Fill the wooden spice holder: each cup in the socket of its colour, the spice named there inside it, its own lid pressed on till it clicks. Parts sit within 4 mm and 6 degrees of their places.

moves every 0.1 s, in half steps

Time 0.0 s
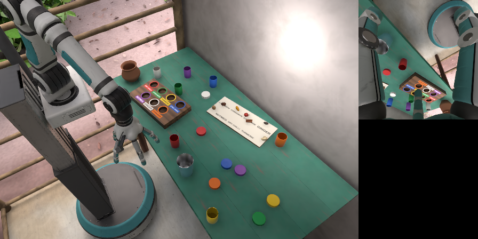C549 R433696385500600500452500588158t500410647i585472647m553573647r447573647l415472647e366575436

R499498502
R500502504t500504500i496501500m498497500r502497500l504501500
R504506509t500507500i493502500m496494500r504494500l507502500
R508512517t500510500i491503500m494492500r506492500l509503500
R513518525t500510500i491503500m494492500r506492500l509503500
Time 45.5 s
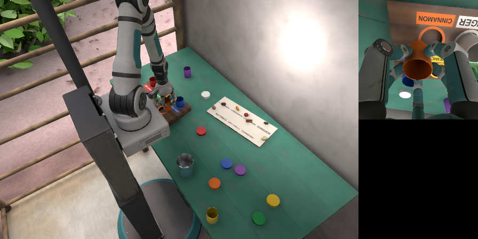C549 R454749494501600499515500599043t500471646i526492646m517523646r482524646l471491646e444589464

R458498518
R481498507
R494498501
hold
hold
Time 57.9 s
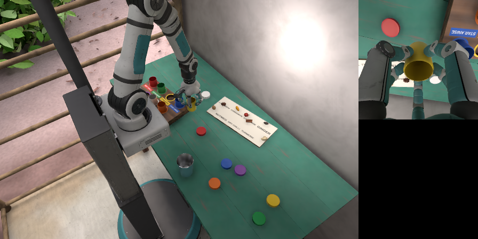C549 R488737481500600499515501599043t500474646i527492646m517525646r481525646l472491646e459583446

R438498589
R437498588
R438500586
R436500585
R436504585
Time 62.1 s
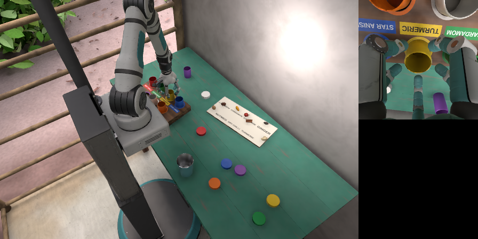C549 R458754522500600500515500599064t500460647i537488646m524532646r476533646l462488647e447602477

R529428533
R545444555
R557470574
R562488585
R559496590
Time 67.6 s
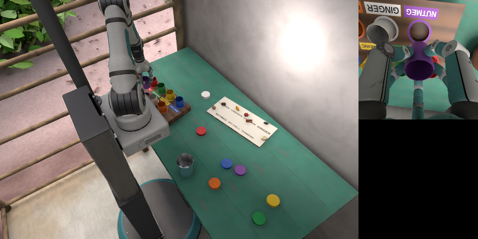C549 R420743533501600500515500599043t500473647i528491646m518525646r482525646l473491646e426596473

R471544474
R489534488
R498518496
hold
hold
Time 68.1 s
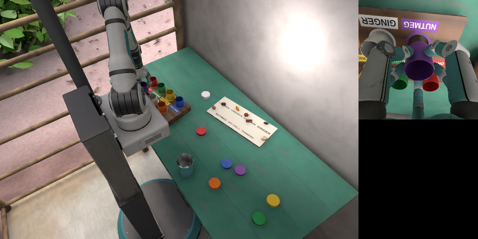C549 R418749531500600500515500599043t500473647i528491646m518525646r482525646l473491646e424600477

R499508494
R497522493
R499530494
R499530497
R499526497
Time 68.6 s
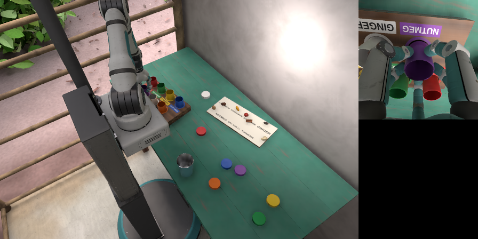C549 R417756530500600500515500599043t500473647i528491646m518525646r482525646l473491646e423604480

R499524497t500508497i490504496m493490496r507491496l511504496
R501518498t500503499i497501499m498496499r502497499l504502499
R501512498t500499500i501500500m500501500r499500500l499500500
hold
Rt500499500m500500499r500500499
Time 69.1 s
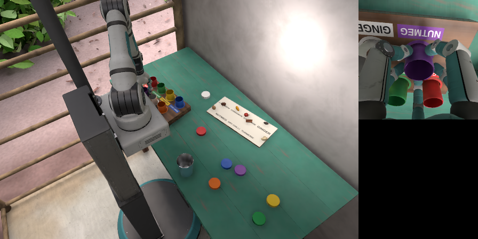C549 R417760531500600500515500599047t500471647i529491646m519527647r480527647l471491647e423607482

Ri501500500m501500500l500500499
Rt500498500i503499500m502502500r499502500l498499500
Rt500491499i507497500m504506500r496506500l493498500
Rt500489499i509497500m505507500r494508500l491497500
Ri506498500m503505500r496505500l494498500
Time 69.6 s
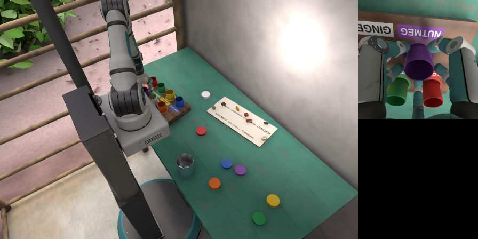C549 R417760531500600500515500599064t500462646i537488646m524533647r476533646l464489647e423607482

Rt500497500i502499500m501501500
R499488497r501499500
R500472496m499499500
R505452496
R510436495
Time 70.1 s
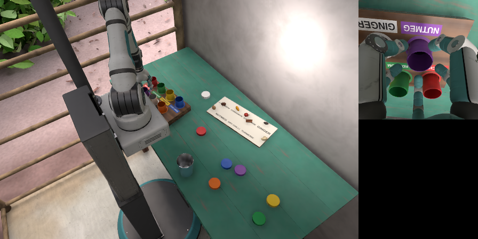C549 R418752530500600500515500599064t500460646i538488646m523533647r476533646l463488647e424603479

R520446491
R529470485
R527494487
R520506491
R510508495
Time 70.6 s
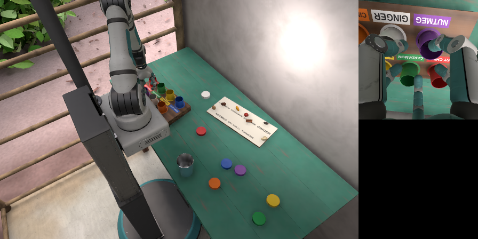C549 R424748528500600500515500599064t500460646i538488646m523533647r476533646l463488647e427598475

R505502496
hold
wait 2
Rt500495502i508497502m503504502r497504502l492497502
Rt500480504i522493504m512515504r489515504l475492505
Rt500466503i552483497m521528503r479529503l450484498
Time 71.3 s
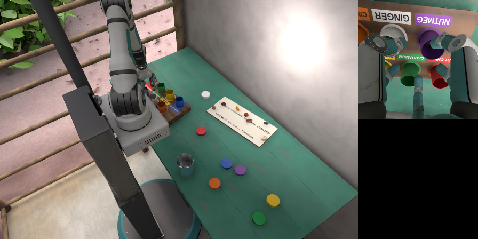C549 R424748528500600500515500599070t500457648i542486648m525535648r475535647l458486648e428598475

Rt500462499i559481486m522530499r477532499l442481486
Rt500470496m518525496r481525496l458486484
Rt500484497i521493488r490514496
Rt500493498i511496492l488496491
Ri508498494m502503499l490497492
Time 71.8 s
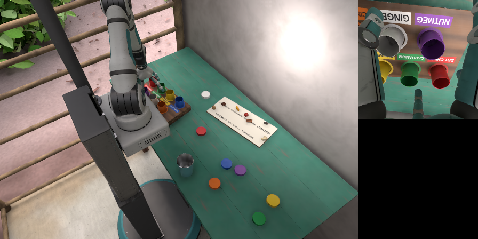C549 R424748528500600500515500599158t500411647i606465635m552571647r448572647l395466635e428598475

Rt500503500i507498494m500500499r500499500
R512500493t500510500m498497500r502496500
R527500487t500512500m496494500r504494500
R552498478t500510500m495493500r506493500
R573498471t500507500m494492500r506492500
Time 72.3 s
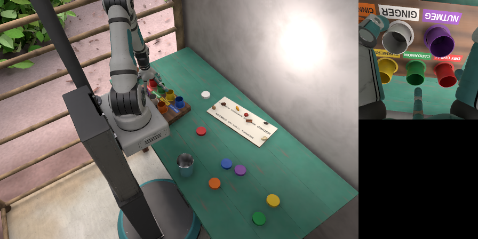C549 R430748525500600500515500599144t500423647i613463629m548566647r452566647l387463629e431597474

R584498466t500505500m494492500r506492500
R588498463t500504499m494492499r506491499
R588498463500500500500t500504499m494492499r506491499
R588498463t500505500m494492500r506491500
R589500462t500507500m494491500r506491500
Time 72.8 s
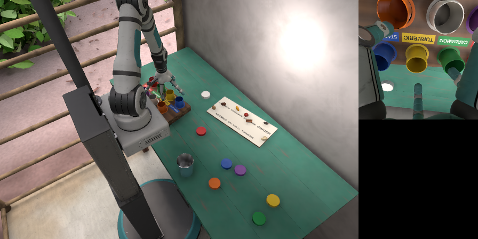C549 R454748516499600500515500599118t500431646i613463629m539553646r462552646l387463629e445595470

R588498463t500508500m493491500r507491500
R588498463t500508500m493491500r507491500
R588498463498498499500t500508500m493491500r507491500
R586498462t500507500m493490500r507491500
R586498462t500508500m493490496r507491495
